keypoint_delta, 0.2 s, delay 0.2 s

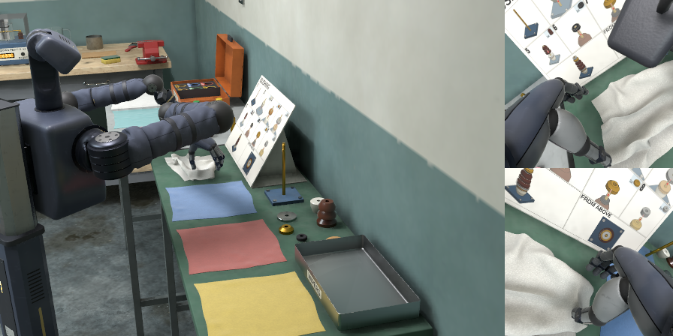R -174 800 2016, 1 100 5, 100 -1 6, 64, tips 15 7 124, 21 87 126, 4 86 125, -12 87 122, -28 89 109. L -247 756 2186, 3 100 -7, -97 2 -23, 96, tips 15 12 123, 21 -106 124, 4 -106 125, -13 -106 121, -28 -104 103. Base. Camera 843, -1 37 93, 100 2 0

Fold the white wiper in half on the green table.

R500502500500500501500500500t500500500i500500500m500500500r500500500l500500500 L500500500t500500501i500500500m500500500r500500500l500499500 B500500500
